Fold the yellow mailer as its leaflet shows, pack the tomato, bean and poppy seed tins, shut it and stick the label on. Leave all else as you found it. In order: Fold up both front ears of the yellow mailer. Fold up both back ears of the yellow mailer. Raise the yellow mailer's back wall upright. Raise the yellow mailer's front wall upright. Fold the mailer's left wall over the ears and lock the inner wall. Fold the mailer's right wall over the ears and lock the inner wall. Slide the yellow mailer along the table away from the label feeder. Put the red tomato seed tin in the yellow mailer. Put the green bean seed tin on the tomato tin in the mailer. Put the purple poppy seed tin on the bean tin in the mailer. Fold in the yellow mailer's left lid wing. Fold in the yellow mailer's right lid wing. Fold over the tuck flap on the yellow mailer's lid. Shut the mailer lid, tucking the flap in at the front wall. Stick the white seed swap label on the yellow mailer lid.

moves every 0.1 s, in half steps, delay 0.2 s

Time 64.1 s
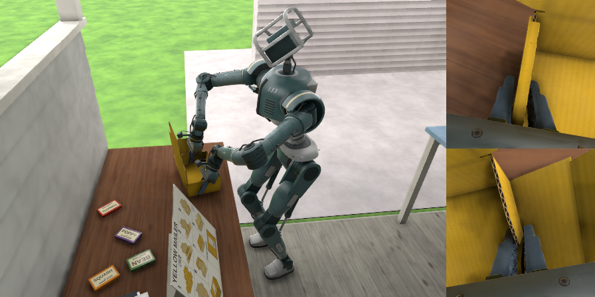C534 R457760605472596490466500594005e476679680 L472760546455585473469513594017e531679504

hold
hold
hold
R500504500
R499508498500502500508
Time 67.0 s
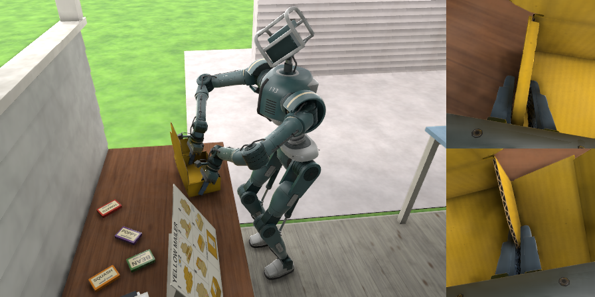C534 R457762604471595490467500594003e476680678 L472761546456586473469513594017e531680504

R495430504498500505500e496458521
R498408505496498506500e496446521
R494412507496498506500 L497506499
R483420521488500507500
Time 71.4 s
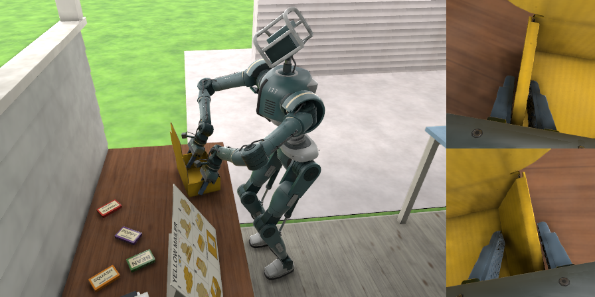C534 R453760600451586485467497594040e477686679 L472761546456586473469514594017e531680504

hold
R497502503500500500460
hold
hold
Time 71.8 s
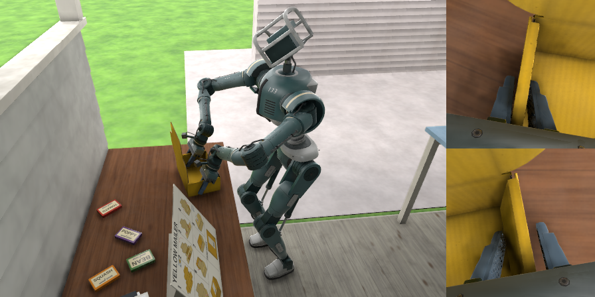C534 R452760602450586488466493594040e477686679 L472761546456586473469513594017e531680504

R496500506503502501500
hold
hold
hold
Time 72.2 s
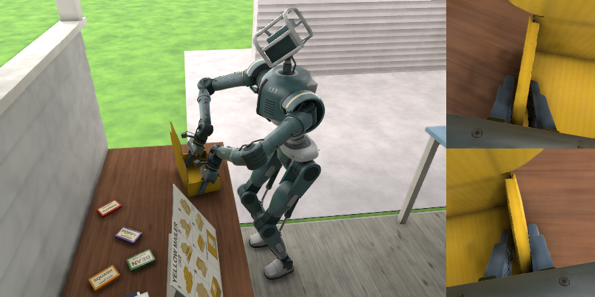C534 R451760603450586486466496594010e478686681 L472761546456586473469514594018e531680504

hold
hold
R501504497503502501500
R501504497497502497500
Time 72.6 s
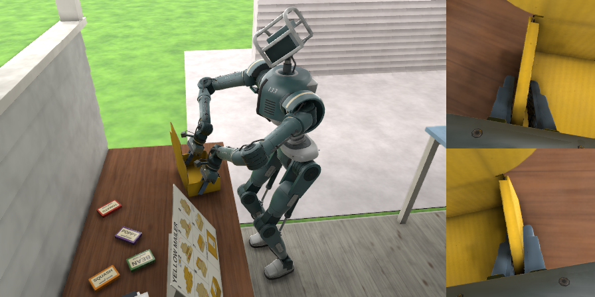C534 R451760602451586485466497594008e478686681 L472761546456586473469514594017e531680504

R501502497497500497500
R501502497497500499500 L500508496
hold
hold
R500508500512500503509
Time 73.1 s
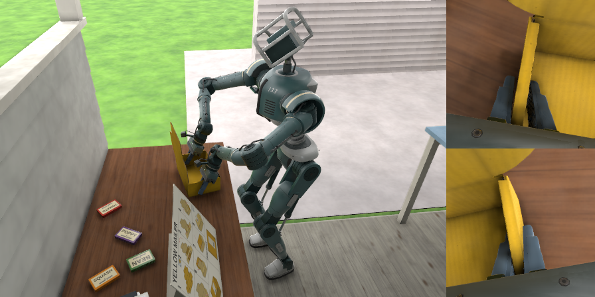C534 R451760602451586483466499594008e478686682 L472761546456586473469514594017e531680504

R497514503525500509500
R498524505528500510500
R498536505518502505509
R500548504515502504509
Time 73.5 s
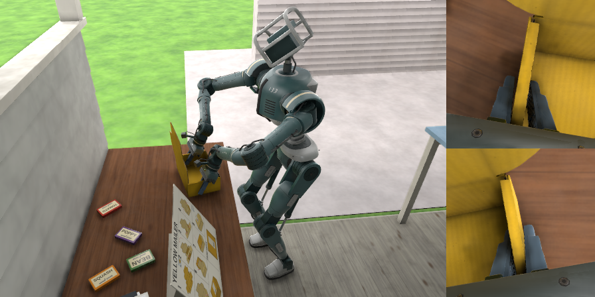C534 R451760603449585489465492593012e477686679 L472761546456586473468514594017e531680504

R500556504512502503509
R500554504513502501509
R502548504512502502509
Re502516475
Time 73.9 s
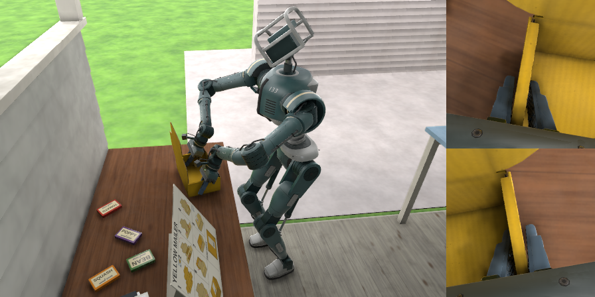C534 R451762603448585491465488593015e477687677 L472761546456586473468514594017e531680504

R499542503508504503514 L499506498494500502513
R499524503505504502500 L495502498497498503500
R499502498497504503500 L491498499502496504500
R498496494484504503500 L490494502514496507500e512494486
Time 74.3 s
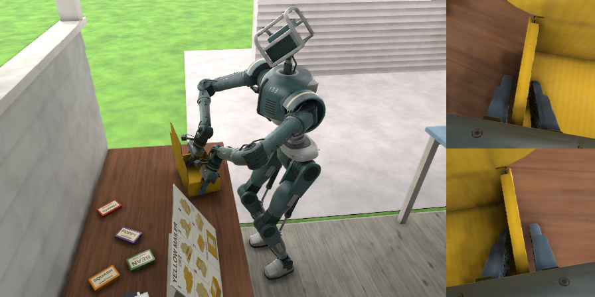C534 R452763603450587494465487593030e477686676 L472760546456585472468514594030e531680504

R499494492473502498500 L492494506524496511500e526496474
R500496496480502498500 L498494505519498509500
L499498503509500505500
hold
